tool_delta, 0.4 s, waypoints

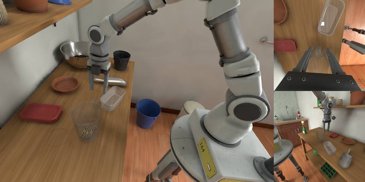R -96 426 493, -1 100 -3, 98 0 -19, 50. Camera 1384, 12 63 77, 98 -18 0

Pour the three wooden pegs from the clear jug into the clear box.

R492497507500494499500
